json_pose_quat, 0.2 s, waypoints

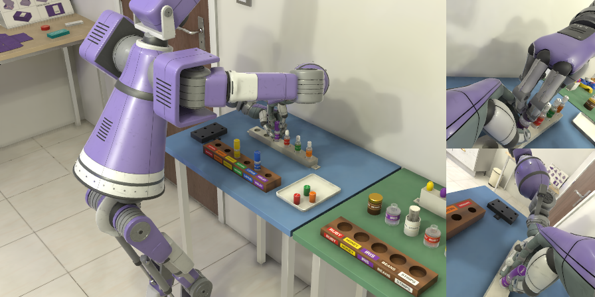R 502 -39 911, 0 -1 -100, -5 100 -1, 12, tips 14 34 124, 24 60 125, 6 61 125, -10 43 56. L 504 -34 870, -33 -78 -53, -92 38 0, 14, tips 15 -32 124, 24 -60 125, 7 -61 126, -10 -42 56. Base. Camera -742 -1316 1868, 53 68 -51, 78 -63 -3
{"right": {"position": [0.502, -0.039, 0.911], "rotation": [0.000, 0.025, -1.000, 0.005], "gripper": 0.012, "thumb": [0.014, 0.034, 0.124], "index": [0.024, 0.060, 0.125], "middle": [0.006, 0.061, 0.125], "ring": [-0.010, 0.043, 0.056]}, "left": {"position": [0.504, -0.034, 0.870], "rotation": [0.404, 0.485, -0.727, 0.270], "gripper": 0.014, "thumb": [0.015, -0.032, 0.124], "index": [0.024, -0.060, 0.125], "middle": [0.007, -0.061, 0.126], "ring": [-0.010, -0.042, 0.056]}, "base": [0.000, 0.000, 0.000]}

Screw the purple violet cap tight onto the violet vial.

{"right": {"position": [0.502, -0.038, 0.911], "rotation": [0.001, -0.134, -0.991, 0.001], "gripper": 0.000, "thumb": [0.017, 0.055, 0.116], "index": [0.022, 0.049, 0.121], "middle": [0.006, 0.050, 0.120]}, "left": {"position": [0.504, -0.033, 0.869], "rotation": [0.404, 0.486, -0.726, 0.270], "gripper": 0.000, "thumb": [0.016, -0.043, 0.121], "index": [0.023, -0.055, 0.124], "middle": [0.006, -0.055, 0.123], "ring": [-0.010, -0.042, 0.057]}}
